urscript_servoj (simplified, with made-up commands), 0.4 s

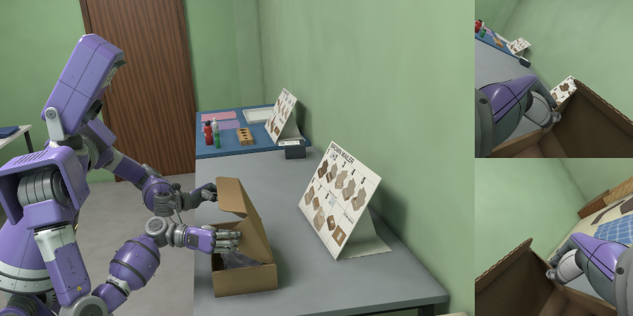R joints 32 23 -43 126 -52 -77 139, 513 -122 187, 92 29 -26, 34 -93 14, 0, tips 18 37 124, 22 54 127, 4 50 124, -12 53 120. L joints 58 41 -71 126 140 96 -21, 513 142 187, 93 -28 -25, -32 -93 -15, 1, tips 16 -37 123, 19 -54 126, 5 -51 124, -12 -56 120. Torso joints 444. Base. Camera 486 -1176 779, 5 94 -33, 99 -8 -9
right: servoj([0.5622, 0.4080, -0.7459, 2.1912, -0.9103, -1.3402, 2.4207])
right: rq_move(255)
right: set_thumb([0.018, 0.037, 0.124])
right: set_index([0.022, 0.054, 0.127])
right: set_middle([0.004, 0.050, 0.124])
right: set_ring([-0.012, 0.053, 0.120])
left: servoj([1.0045, 0.7186, -1.2466, 2.2077, 2.4435, 1.6812, -0.3608])
left: rq_move(253)
left: set_thumb([0.016, -0.037, 0.123])
left: set_index([0.019, -0.054, 0.126])
left: set_middle([0.005, -0.051, 0.124])
left: set_ring([-0.012, -0.056, 0.120])
set_torso([0.444])
set_base([0.000, 0.000, 0.0000])

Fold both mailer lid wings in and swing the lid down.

right: servoj([0.5334, 0.4130, -0.7714, 2.1687, -0.9805, -1.3162, 2.4623])
right: set_thumb([0.017, 0.052, 0.119])
right: set_index([0.019, 0.035, 0.118])
right: set_middle([0.004, 0.048, 0.123])
right: set_ring([-0.013, 0.053, 0.120])
left: servoj([0.9813, 0.7064, -1.2792, 2.1866, 2.3803, 1.6847, -0.3512])
left: rq_move(255)
left: set_thumb([0.016, -0.049, 0.119])
left: set_index([0.019, -0.034, 0.117])
left: set_middle([0.005, -0.049, 0.124])
left: set_ring([-0.012, -0.056, 0.121])
set_base([0.000, 0.000, 0.0001])
